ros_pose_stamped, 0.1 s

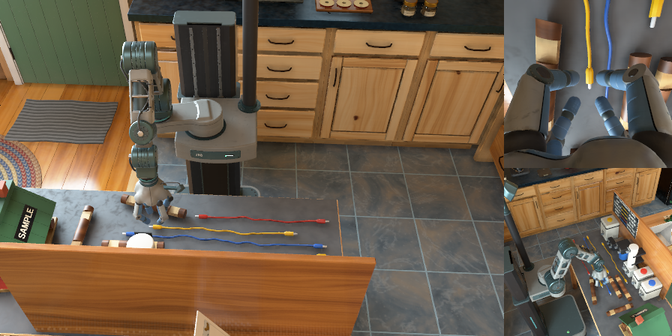R 424 -144 63, 8 0 -100, 66 -75 5, 40, tips 0 -29 158, 30 0 157, 0 29 158, -30 0 158. Base. Camera 1458 169 1401, -68 0 -73, -1 100 1
pose: {position: {x: 0.4240, y: -0.1445, z: 0.0626}, orientation: {x: 0.934, y: 0.354, z: 0.037, w: 0.014}}
gripper: {position: 0.0396}
thumb: {thumb_x: 0.0000, thumb_y: -0.0293, thumb_z: 0.1576}
index: {index_x: 0.0295, index_y: 0.0000, index_z: 0.1573}
middle: {middle_x: 0.0000, middle_y: 0.0293, middle_z: 0.1577}
ring: {ring_x: -0.0298, ring_y: 0.0000, ring_z: 0.1576}
base: {forward: 0.0000, left: 0.0000, turn_left: 0.000}

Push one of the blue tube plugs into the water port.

pose: {position: {x: 0.4314, y: -0.1304, z: 0.0378}, orientation: {x: 0.935, y: 0.354, z: 0.006, w: -0.002}}
thumb: {thumb_x: 0.0000, thumb_y: -0.0300, thumb_z: 0.1580}
index: {index_x: 0.0300, index_y: 0.0000, index_z: 0.1573}
middle: {middle_x: 0.0000, middle_y: 0.0292, middle_z: 0.1578}
ring: {ring_x: -0.0304, ring_y: 0.0000, ring_z: 0.1578}
